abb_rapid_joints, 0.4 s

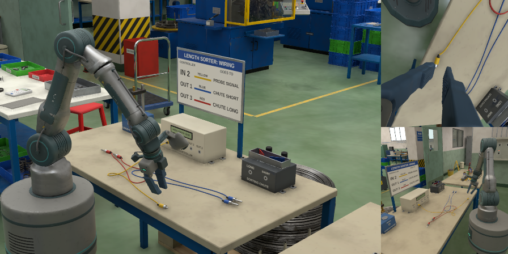R joints 88 14 127 32 38 -12, 127 -419 909, 33 -6 -94, 93 -17 33, 22. Torso joints 103. Base. Camera -1452 -1263 1735, 86 40 -32, 42 -91 1
MoveAbsJ [87.7,14.3,127.3,31.5,38.4,-12.4], vmax, fine, tool0;
g_MoveTo 22.2;
Set_torso [102.9];
Set_base [0.0,0.0,0.0];

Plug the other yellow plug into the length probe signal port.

MoveAbsJ [90.6,15.0,126.3,31.7,38.1,-12.7], vmax, fine, tool0;
Set_base [0.2,-0.1,0.0];
